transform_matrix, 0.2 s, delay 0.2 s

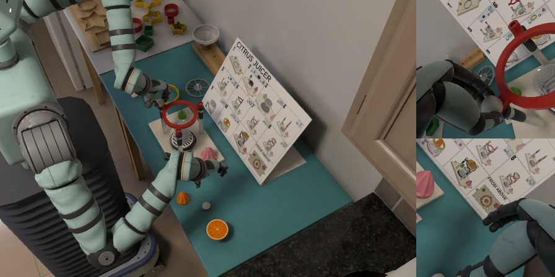R 393 -319 931, 1 0 -100, 99 10 1, 68, tips 13 -1 105, 18 79 105, 3 79 105. L 376 -13 985, -1 3 -100, -94 -34 0, 18, tips 12 -24 104, 17 -55 105, 3 -55 104. Base. Camera 93 -875 1999, 28 52 -81, 88 -48 -1
right matrix: -0.102 0.995 0.007 0.393 0.995 0.102 0.004 -0.319 0.004 0.007 -1.000 0.931; gripper: 0.068; thumb: 0.013 -0.001 0.105; index: 0.018 0.079 0.105; middle: 0.003 0.079 0.105
left matrix: 0.341 -0.940 -0.012 0.376 -0.940 -0.341 0.027 -0.013 -0.029 0.002 -1.000 0.985; gripper: 0.018; thumb: 0.012 -0.024 0.104; index: 0.017 -0.055 0.105; middle: 0.003 -0.055 0.104
base: 0.000 0.000 0.000

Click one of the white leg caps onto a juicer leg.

right thumb: 0.013 -0.002 0.105
left matrix: 0.341 -0.940 -0.013 0.375 -0.939 -0.342 0.027 -0.013 -0.029 0.003 -1.000 0.981; gripper: 0.023; thumb: 0.012 -0.021 0.104; index: 0.017 -0.058 0.105; middle: 0.003 -0.058 0.105
